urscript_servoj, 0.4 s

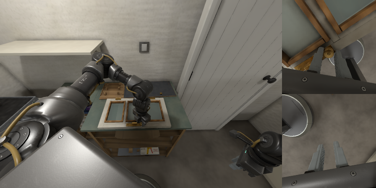R joints 106 42 -117 131 -70 -1 109, 405 -280 111, 0 0 -100, 92 -39 0, 22. L joints 92 29 -111 123 -72 -9 165, 414 195 48, 0 0 -100, -30 -95 0, 26. Torso joints 801. Base. Head 29 43. Camera 123 40 622, 64 35 -68, 48 -88 0
servoj([1.8551, 0.7408, -2.0436, 2.2890, -1.2259, -0.0229, 1.8992]) # right
rq_move(205) # right
servoj([1.6070, 0.5002, -1.9318, 2.1484, -1.2644, -0.1590, 2.8838]) # left
rq_move(196) # left
set_torso([0.801])
set_base([0.000, 0.000, 0.0000])
set_head([0.5003, 0.7499])

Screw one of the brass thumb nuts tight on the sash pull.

servoj([1.6052, 0.4999, -1.9325, 2.1465, -1.2637, -0.1602, 2.8823]) # left
rq_move(219) # left
